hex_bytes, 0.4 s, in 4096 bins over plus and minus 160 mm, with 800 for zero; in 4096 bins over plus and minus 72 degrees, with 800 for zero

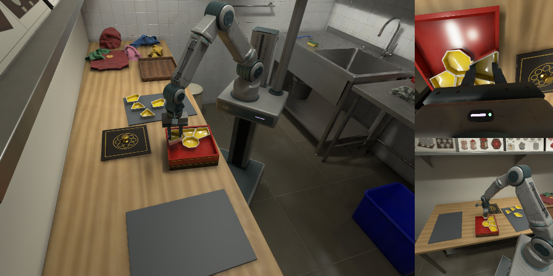R -105 694 825, -1 100 0, -98 -1 -20, 37. Base. Camera 802, 4 64 76, 100 -6 0

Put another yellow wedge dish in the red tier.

8017F289E8008008009E7800800800
